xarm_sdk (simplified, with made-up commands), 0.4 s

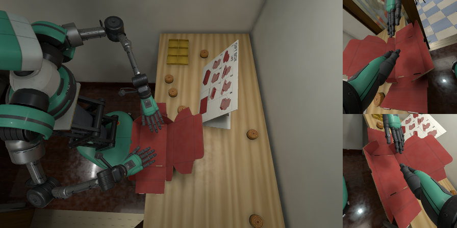R 417 -307 883, -8 6 -100, 78 62 -3, 27, tips 55 104 75, 26 141 100, 4 151 106, -18 145 97, -40 123 85. L 476 -52 874, 0 5 -100, -32 94 5, 30, tips 56 -104 75, 27 -143 97, 5 -154 102, -18 -145 97, -40 -122 85. Base. Camera 622 -431 1758, -3 40 -92, 100 -1 -3
right.set_servo_cartesian([417.5, -307.2, 882.9, -178.5, -5.3, 128.2])
right.set_gripper_position(242)
right.move_thumb(55.1, 103.7, 74.6)
right.move_index(26.2, 141.2, 99.9)
right.move_middle(4.4, 150.8, 105.5)
right.move_ring(-17.7, 144.9, 97.5)
right.move_little(-39.6, 123.1, 85.3)
left.set_servo_cartesian([475.5, -51.5, 873.9, 177.2, 0.8, -161.1])
left.set_gripper_position(265)
left.move_thumb(56.0, -103.5, 74.6)
left.move_index(26.8, -143.4, 96.7)
left.move_middle(4.8, -153.6, 101.7)
left.move_ring(-18.0, -144.9, 97.4)
left.move_little(-39.9, -122.4, 84.8)
base.move(0.0, 0.0, 0.0)

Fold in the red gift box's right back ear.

right.set_servo_cartesian([447.7, -384.0, 888.4, -170.5, -8.4, 112.8])
right.set_gripper_position(239)
right.move_thumb(55.2, 103.6, 74.6)
right.move_index(26.5, 143.7, 96.2)
right.move_middle(4.4, 153.3, 102.0)
right.move_ring(-17.7, 144.8, 97.5)
right.move_little(-39.7, 122.5, 85.3)
left.set_servo_cartesian([481.4, -119.1, 813.0, 176.3, 2.8, -163.6])
left.set_gripper_position(269)
left.move_index(26.9, -143.3, 96.9)
left.move_middle(4.7, -153.4, 101.7)
left.move_ring(-18.0, -144.2, 97.8)
